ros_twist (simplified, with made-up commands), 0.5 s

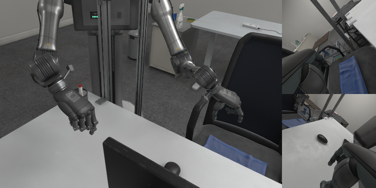R 799 -129 903, 1 1 -100, 62 79 2, 31, tips 18 22 148, 17 90 149, 8 52 88, -12 48 79, -25 46 71. L 718 501 809, -6 19 -98, -46 -88 -14, 61, tips 18 -2 148, 17 -110 149, 7 -52 88, -12 -48 79, -26 -47 71. Camera 1438 -70 1482, -81 18 -56, 18 98 5

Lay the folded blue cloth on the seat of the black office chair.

finished: true
